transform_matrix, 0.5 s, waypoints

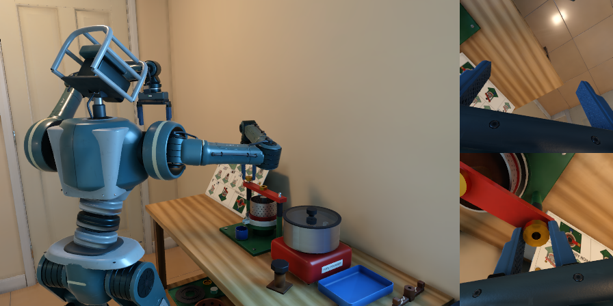R 484 -367 222, 0 0 -100, -3 100 0, 31. L 352 -15 462, 0 0 -100, 0 100 0, 110. Base. Camera -901 -686 640, 94 27 -22, 27 -96 -2
right matrix: -0.999 -0.032 0.003 0.484 -0.032 0.999 0.000 -0.367 -0.003 0.000 -1.000 0.222; gripper: 0.031
left matrix: -1.000 0.000 0.000 0.352 0.000 1.000 0.000 -0.015 0.000 0.000 -1.000 0.462; gripper: 0.110
base: 0.000 0.000 0.000

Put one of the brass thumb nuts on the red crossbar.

right matrix: -0.965 0.264 0.004 0.484 0.264 0.965 -0.001 -0.367 -0.004 0.001 -1.000 0.215; gripper: 0.001
